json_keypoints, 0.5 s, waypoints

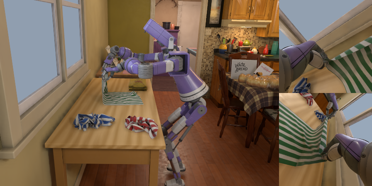R 635 -167 1004, 34 0 -94, 16 98 6, 0, tips 15 39 125, 21 53 126, 3 48 126, -13 47 121. L 602 137 1004, 40 0 -92, -91 -10 -40, 0, tips 15 -44 123, 21 -56 125, 4 -54 124, -12 -51 122. Base. Camera 379 1864 1450, -2 -95 -30, -100 2 2
{"right": {"points": [594.8, -166.7, 1117.0, 633.4, -176.6, 1003.4, 636.7, -156.9, 1004.6], "thumb": [15.0, 38.8, 125.4], "index": [20.9, 53.5, 126.4], "middle": [2.6, 47.9, 125.9], "ring": [-12.7, 46.7, 121.2]}, "left": {"points": [554.3, 136.0, 1114.1, 593.3, 135.5, 1000.2, 611.5, 137.6, 1008.2], "thumb": [15.4, -43.5, 122.5], "index": [21.2, -56.2, 125.1], "middle": [4.5, -54.2, 124.2], "ring": [-12.3, -51.1, 122.0]}, "base": [0.0, 0.0, 0.000]}

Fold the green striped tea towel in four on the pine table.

{"right": {"points": [588.3, -168.5, 1119.4, 628.7, -177.8, 1006.4, 631.7, -158.1, 1007.6], "thumb": [17.4, 60.7, 116.9], "index": [19.7, 38.6, 120.3], "middle": [4.8, 41.4, 121.8], "ring": [-12.7, 46.5, 121.1]}, "left": {"points": [548.5, 135.5, 1117.1, 588.2, 135.1, 1003.4, 606.4, 137.1, 1011.5], "thumb": [17.2, -54.3, 118.3], "index": [20.3, -46.5, 121.3], "middle": [4.6, -51.4, 122.9], "ring": [-12.3, -51.9, 122.0]}, "base": [-95.2, -10.8, 0.000]}
